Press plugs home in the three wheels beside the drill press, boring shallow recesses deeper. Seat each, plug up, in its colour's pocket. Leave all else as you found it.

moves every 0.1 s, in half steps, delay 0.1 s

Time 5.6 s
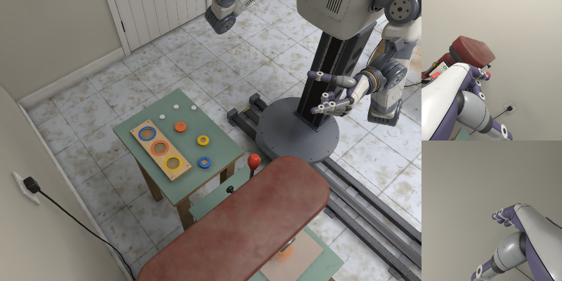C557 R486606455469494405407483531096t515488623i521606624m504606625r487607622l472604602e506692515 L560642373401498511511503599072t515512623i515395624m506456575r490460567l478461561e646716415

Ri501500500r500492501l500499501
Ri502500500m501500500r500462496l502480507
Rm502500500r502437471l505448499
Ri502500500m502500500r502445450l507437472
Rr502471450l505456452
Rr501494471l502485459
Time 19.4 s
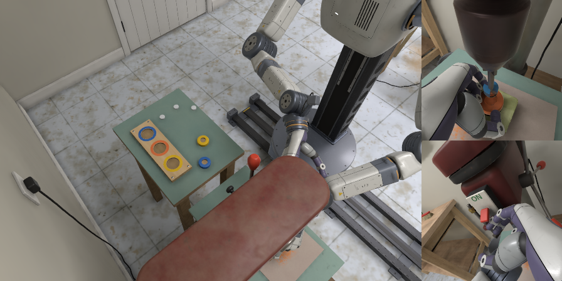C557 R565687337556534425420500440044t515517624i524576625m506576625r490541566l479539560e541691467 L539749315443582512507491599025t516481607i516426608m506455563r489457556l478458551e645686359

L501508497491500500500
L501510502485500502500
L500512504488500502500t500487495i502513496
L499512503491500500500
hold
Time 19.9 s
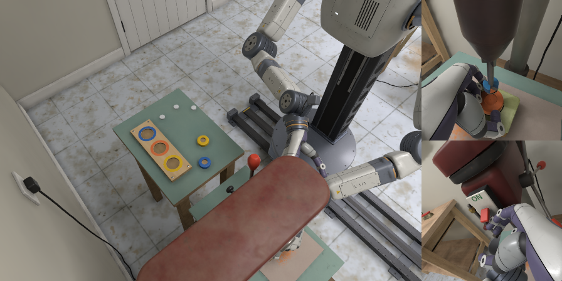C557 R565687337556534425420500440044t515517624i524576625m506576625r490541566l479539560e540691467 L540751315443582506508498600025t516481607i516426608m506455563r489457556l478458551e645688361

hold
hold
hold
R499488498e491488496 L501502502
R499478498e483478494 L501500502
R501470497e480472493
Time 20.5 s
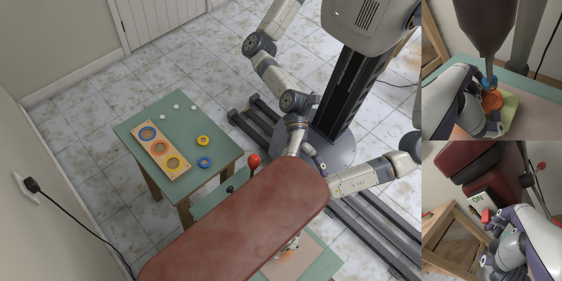C557 R565686337556534425420500440044t515517624i524576625m506576625r490541566l479539560e540691466 L540752315443582504507500600025t517480607i516425608m506455563r489457556l478458551e645689361

R497468502e477474497 L500502500
R478468531500498504500m501502500e458478523
R454478562504496507500i501501500e437480551
R442480560511492516500e424454552
R442474539518486524500
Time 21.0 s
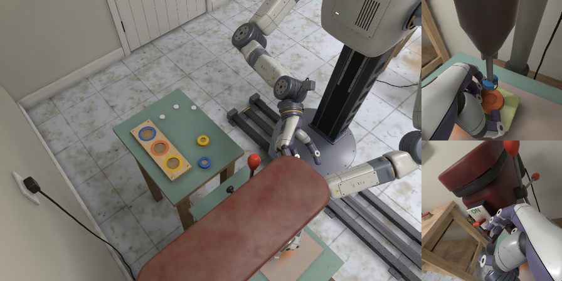C557 R561680343556536425420499440044t515517624i524576625m506577625r490541566l479539560e531685471 L540752315443582504508500600025t517480607i517425608m506455563r489457556l478458551e645689361

R445468524521482529500m500499500
R444468520522482531500
R442466519522484531500
R443466516522484531500
R445466508522484531500
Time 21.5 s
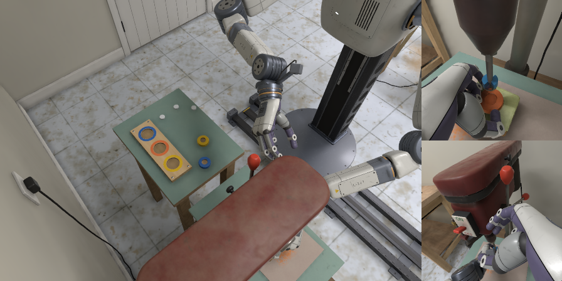C557 R544672352552563443431491428044t515517624i524576625m507576625r490541566l479539560e515663476 L540752315443582504507500600025t517480607i517425608m506455563r489457556l478458551e645689361

R446466502521484529500
R451470498511484515500
R454476496499484498500
R452480492487484484500
R455482489479484475500
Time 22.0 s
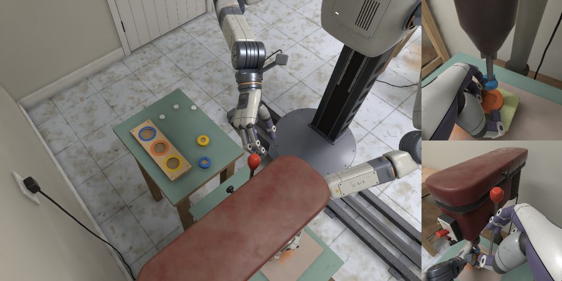C557 R531665352550574456443490418044t515517624i524576625m507576625r490541566l479539560e512648475 L540752315443582504507500600025t517480607i517425608m506455563r489457556l478458551e645689361

R455484484474484471500
R456484479474486471500
R457484476474486471500
R459484475477486471500
R460486474477486471500
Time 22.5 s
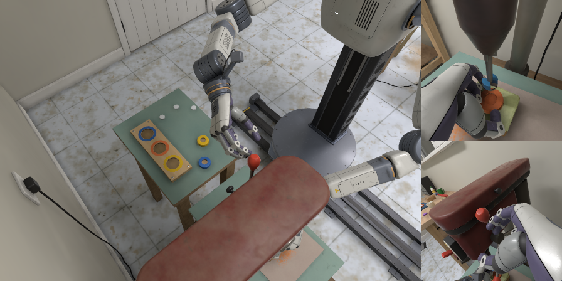C557 R522660348570552451451486414044t515517624i524576625m507576625r490541566l479539560e516659471 L540752315443582504507500600025t517480607i517425608m506455563r489457556l478458551e645689361

R460486474476486474500
R469490478481488478500
R480492484487492484500
R490498490491496489500e543428442
Re529446461
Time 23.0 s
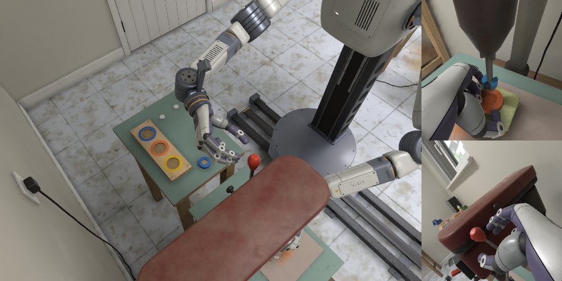C557 R514655342585525453457480412044t515517624i524576625m507576625r490541566l479539560e529653454 L540752315443582504507500600025t517480607i517425608m506455563r489457556l478458551e645689361

hold
hold
hold
R498502501500500500500
R500500500
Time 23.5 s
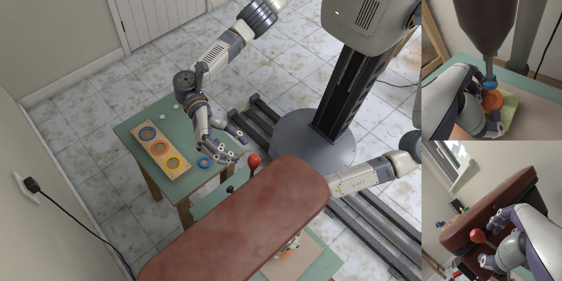C557 R514655342585524453457480412044t515517624i524576625m507576625r490541566l479539560e532646450 L540752315443582504507500600025t517480607i517425608m506455563r489457556l478458551e645689361

hold
hold
hold
hold
hold
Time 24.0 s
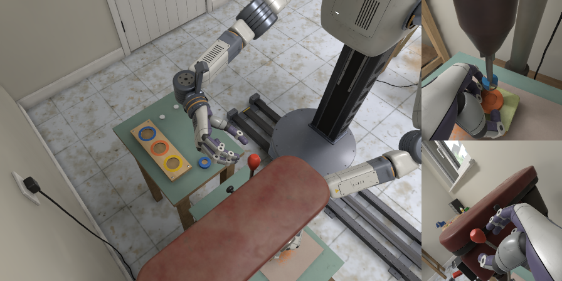C557 R514655342585523453457480412044t515517624i524576625m507576625r490541566l479539560e532647450 L540752315443582504507500600025t517480607i517425608m506455563r489457556l478458551e645689361

hold
hold
hold
hold
hold
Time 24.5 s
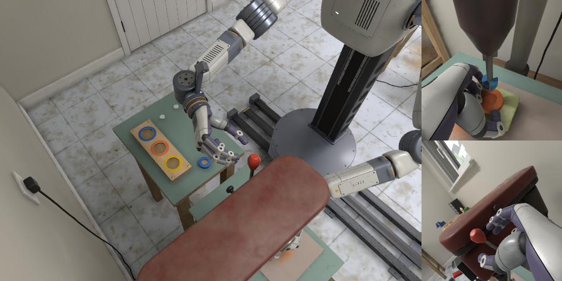C557 R514655342585523453457480412044t515517624i524576625m507576625r490541566l479539560e532647450 L540752315443582504507500600025t517480607i517425608m506455563r489457556l478458551e645689361

hold
hold
hold
hold
hold
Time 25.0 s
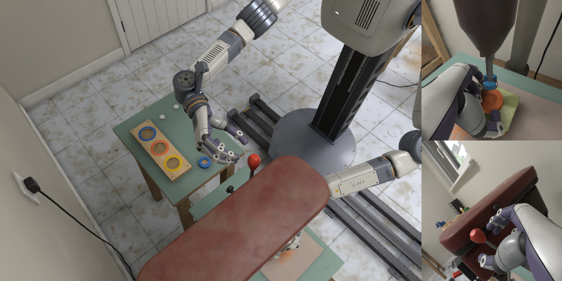C557 R514655342585523453457480412044t515517624i524576625m507576625r490541566l479539560e532647450 L540752315443582504507500600025t517480607i517425608m506455563r489457556l478458551e645689361

hold
hold
hold
hold
hold
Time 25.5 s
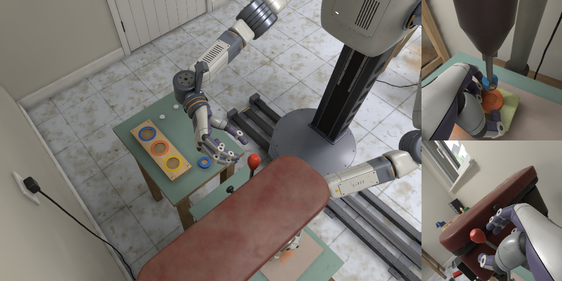C557 R514655342585523453457480412044t515517624i524576625m507576625r490541566l479539560e532647450 L540752315443582504507500600025t517480607i517425608m506455563r489457556l478458551e645689361

hold
hold
hold
hold
hold
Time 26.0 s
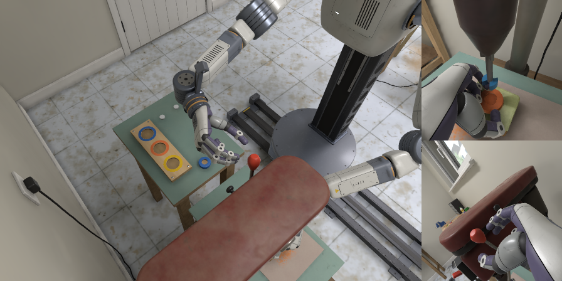C557 R514655342585523453457480412044t515517624i524576625m507576625r490541566l479539560e532647450 L540752315443582504507500600025t517480607i517425608m506455563r489457556l478458551e645689361

hold
hold
hold
hold
hold
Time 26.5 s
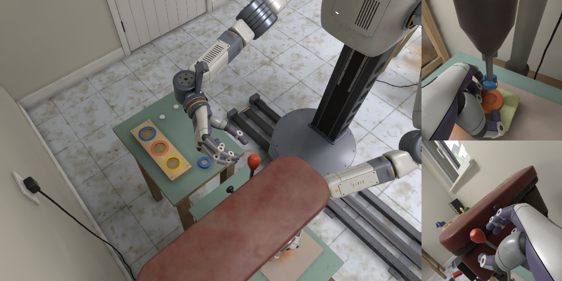C557 R514655342585523453457480412044t515517624i524576625m507576625r490541566l479539560e532647450 L540752315443582504507500600025t517480607i517425608m506455563r489457556l478458551e645689361

hold
hold
hold
hold
hold
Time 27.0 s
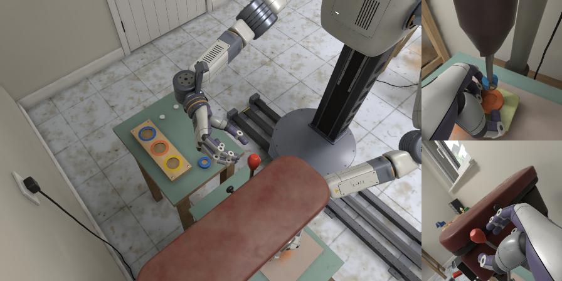C557 R514655342585523453457480412044t515517624i524576625m507576625r490541566l479539560e532647450 L540752315443582504507500600025t517480607i517425608m506455563r489457556l478458551e645689361

hold
hold
hold
hold
hold
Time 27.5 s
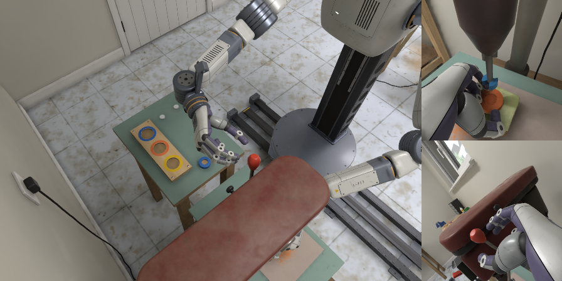C557 R514655342585523453457480412044t515517624i524576625m507576625r490541566l479539560e532647450 L540752315443582504507500600025t517480607i517425608m506455563r489457556l478458551e645689361

R497502502e492510507 L497502502 B500500501
R491502505500502500500 L491502505 B500500503
R485502511 L483502510500502500500 B500500506
R480498518500504500500 L476502514500504500500 B500500509
R476500523500506500500 L470502517500506500500 B500500512
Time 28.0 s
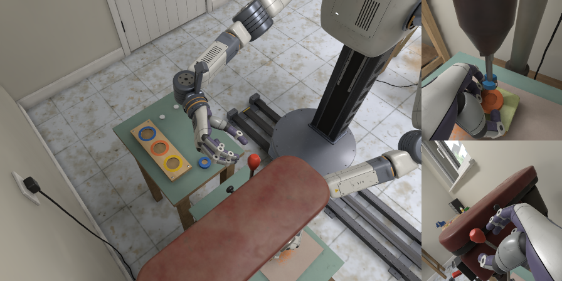C557 R513655342585524453457480412044t515517624i524576625m507576625r490541566l479539560e530650452 L540752315443582504507501600025t517480607i517425608m506455563r489457556l478458551e645689362

R472502527500506500500 L463502520500506500500 B500500515
R466500530500506500500 L458502523500508500500 B500500517
R461500533500508500500 L455502525500508500500 B500500518
R459500537500508500500 L449502528500508500500e459496509 B500500520
R456502540500510500500 L446502530500508500500 B500500521
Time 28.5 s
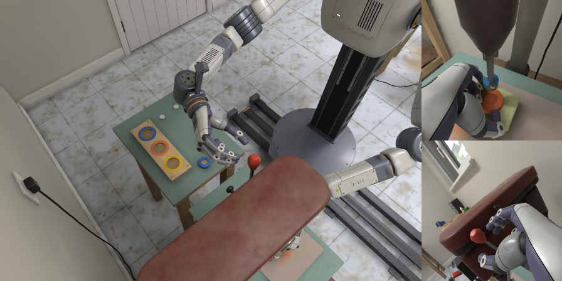C557 R514655342585524453457480412044t515517624i524576625m507576625r490541566l479539560e523658456 L540752315443582504507500600025t517480607i517425608m506455563r489457556l478458551e645690364

R454502541500510500500 L444502531500510500500 B500500522
R453502542500510500500 L442502532500510500500 B500500523
R454498541499510498500 L442502532500510500500 B500500523
R456500540500508500500 L445502533500510500500 B500500522
R456500540500508500500 L447502532500510500500 B500500521
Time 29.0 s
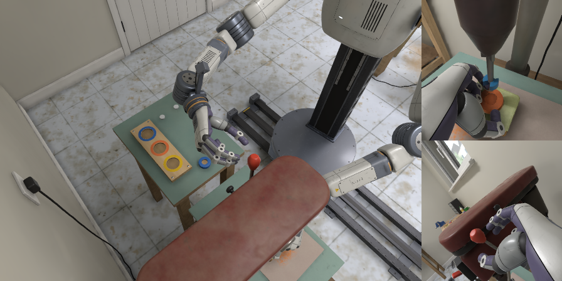C557 R514655342585524453457480412044t515517624i524576625m507576625r490541566l479539560e517665459 L540752315443582504507501600025t517480607i517425608m506455563r489457556l478458551e643689368

R456502540500508500500 L448502529500508500500 B500500521
R459502537500508500500 L451502527500508500500e458490512 B500500520
R463500532500508500500 L456502524500508500500 B500500518
R470500528500508500500 L462502521500506500500 B500500515
R474500524 L469502518500504500500 B500500513
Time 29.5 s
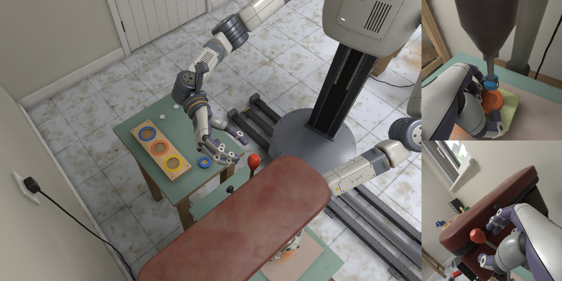C557 R514656342585524453457480412044t515517624i524576625m507576625r490541566l479539560e513668459 L540752315443582504507501600025t517480607i517425608m506455563r489457556l478458551e641688372

R478500519500504500500e487500521 L474502515500504500500 B500500510
R484502513e489498518 L483502510500504500500 B500500507
R490502508 L490502506 B500500504
L495502503
hold
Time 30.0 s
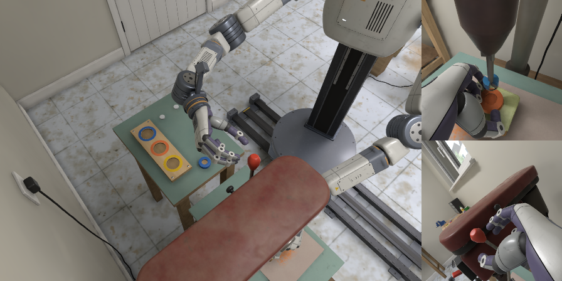C557 R514656342585524454458480412044t515517624i524576625m507576625r490541566l479539560e511668460 L540752315443582504507501600025t517480607i517425608m506455563r489457556l478458551e639687374

hold
hold
L500500500
hold
hold
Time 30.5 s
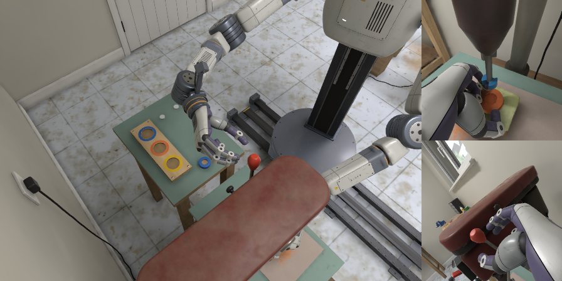C557 R514655342585524454458480412044t515517624i524576625m507576625r490541566l479539560e511668460 L540752315444582504507501600025t517480607i517425608m506455563r489457556l478458551e639687374

hold
hold
hold
R500498500e497506499 Le506508494
Re496510500 Le510516490
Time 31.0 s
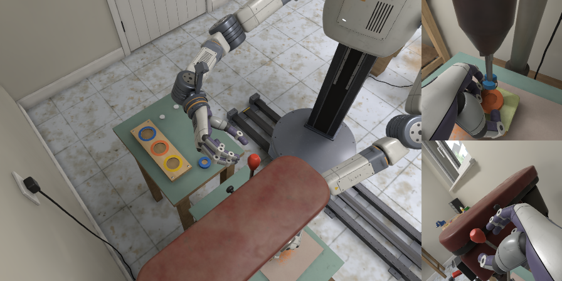C557 R514655342585524454458480412044t515517624i524576625m507576625r490541566l479539560e511668460 L540752315443582504507501600025t517480607i517425608m506455563r489457556l478458551e639687374

Re495514498 L499498498e514522488
Re495514498 Le514524488
Re494516497 Le516528487
Re494518497 Le516530484
Re494520497 Le516530484
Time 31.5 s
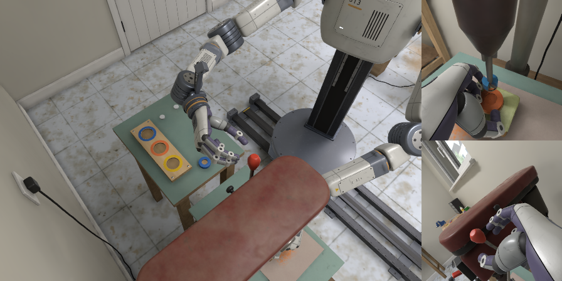C557 R514655342585524454458480412044t515517624i524576625m507576625r490541566l479539560e510672460 L540752315443582503507501600025t516480607i516425608m506455563r489457556l478458551e642693371

Re494520497 Le515530485
Re495520496 Le513532486
Re495518496 Le511530487
Re497518495 L500500500e509528488
R500500500e497516495 Le508526489
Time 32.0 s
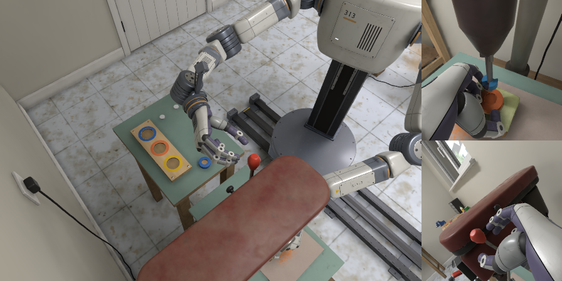C557 R514655342585524454458479412044t515517624i524576625m507576625r490541566l479539560e508677459 L540752315443582503507501600025t516480607i516425608m506455563r489457556l478458551e646701368

Re498514497 Le507522492
R500502500e498512497 L500500500e505518493
Re499510498 Le504514495
L500502500
Re499504498 L500502500e501506497
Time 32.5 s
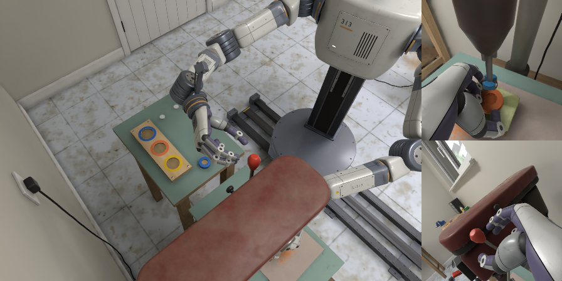C557 R514655342585524454458480412044t515517624i524576625m507576625r490541566l479539560e508680458 L540752315443582503507501600025t516480607i516425608m506455563r489457556l478458551e647706365

hold
hold
hold
hold
hold
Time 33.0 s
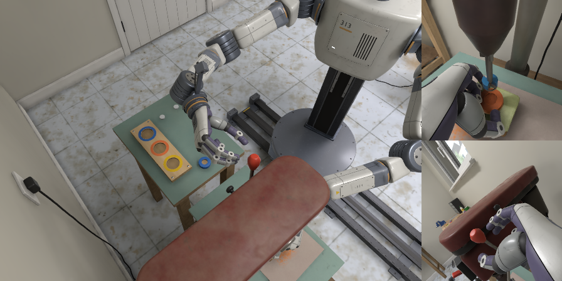C557 R514655342585524454458480412044t515517624i524576625m507576625r490541566l479539560e508681458 L540752315443582503507501600025t516480607i516425608m506455563r489457556l478458551e648707365

hold
hold
hold
hold
hold
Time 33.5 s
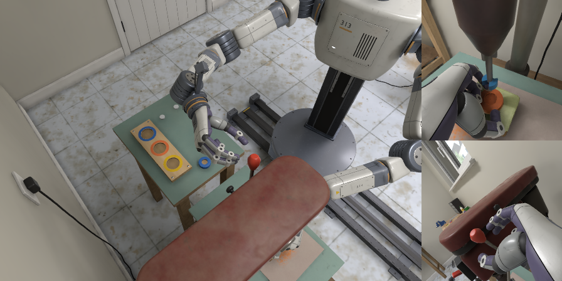C557 R514655342585524454458480412044t515517624i524576625m507576625r490541566l479539560e508681458 L540752315443582503507501600025t516480607i516425608m506455563r489457556l478458551e648707365

hold
hold
hold
hold
hold
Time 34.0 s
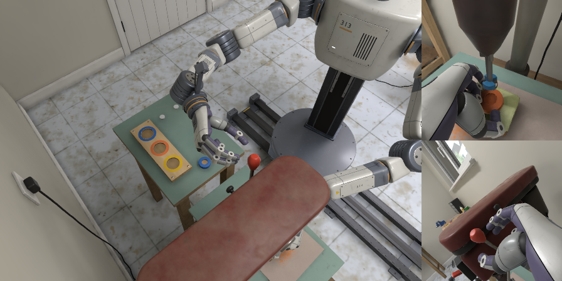C557 R514656342585524454458480412044t515517624i524576625m507576625r490541566l479539560e508681458 L540752315443582503507501600025t517480607i516425608m506455563r489457556l478458551e648707365

hold
hold
hold
hold
hold
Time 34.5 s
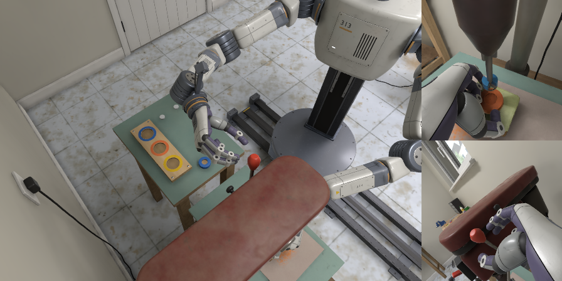C557 R514656342585524454458480412044t515517624i524576625m507576625r490541566l479539560e508681458 L540752315443582503507501600025t517480607i516425608m506455563r489457556l478458551e648707365

Lt498488495
hold
hold
hold
hold
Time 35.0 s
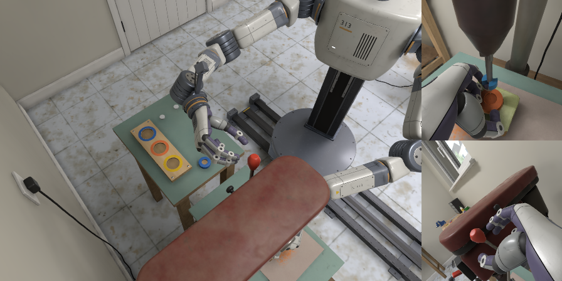C557 R514655342585524454458479412044t515517624i524576625m507576625r490541566l479539560e508681458 L540752315443582504507501600025t516480607i516425608m506455563r489457556l478458551e648707365

hold
hold
hold
hold
hold
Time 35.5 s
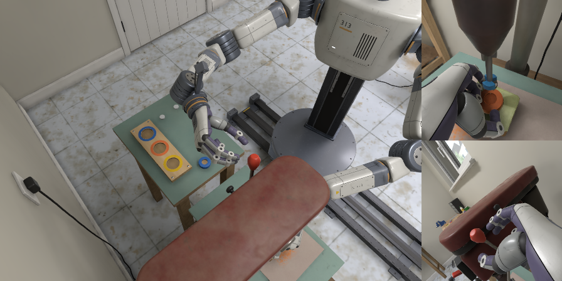C557 R514655342585524454458480412044t515517624i524576625m507576625r490541566l479539560e508681458 L540752315443582504507501600025t516480607i516425608m506455563r489457556l478458551e648707365

hold
hold
hold
hold
hold
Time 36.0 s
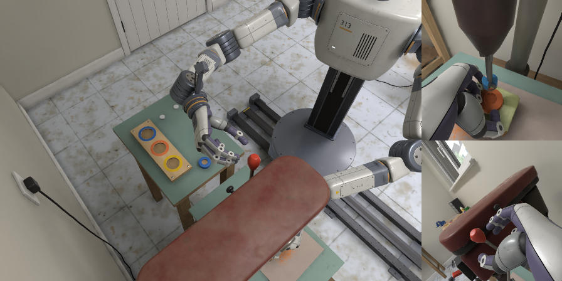C557 R514655342585524454458479412044t515517624i524576625m507576625r490541566l479539560e508681458 L540752315443582504507501600025t516480607i516425608m506455563r489457556l478458551e648707365

hold
hold
Lt500488496
hold
hold
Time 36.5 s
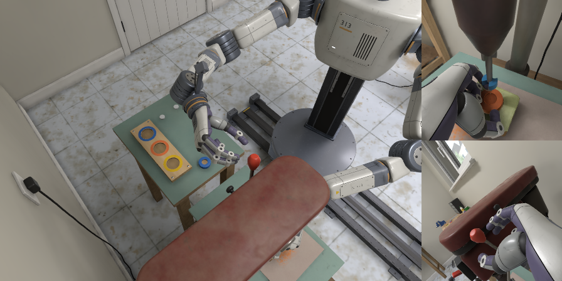C557 R514655342585524454458480412044t515517624i524576625m507576625r490541566l479539560e508681458 L540752315443582504507501600025t516480607i516425608m506455563r489457556l478458551e648707365

hold
hold
hold
hold
hold
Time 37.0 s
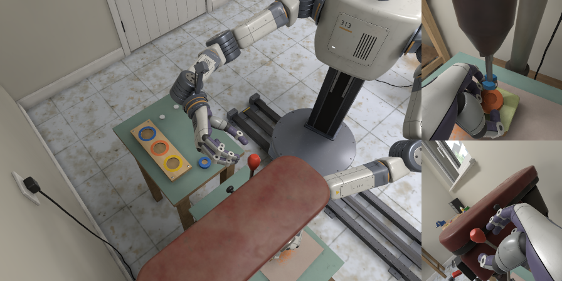C557 R514655342585524454458480412044t515517624i524576625m507576625r490541566l479539560e508681458 L540752315443582504507501600025t516480607i516425608m506455563r489457556l478458551e648707365

hold
hold
hold
hold
hold
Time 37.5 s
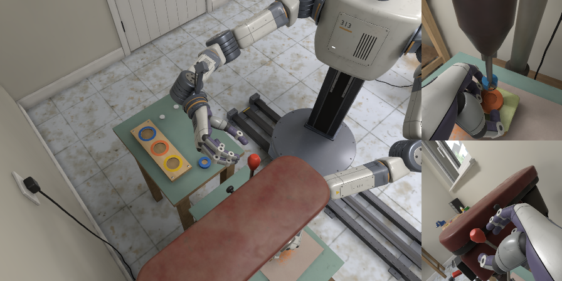C557 R514655342585524454458480412044t515517624i524576625m507576625r490541566l479539560e508681458 L540752315443582504507501600025t516480607i516425608m506455563r489457556l478458551e648707365

R503498480491494489500
R509494463484490479500t500505500i500495500m500495500 L497502499
R527500455486492483500
R541502463i500495500
R532504480498500497500t500504500i500495500m500495500
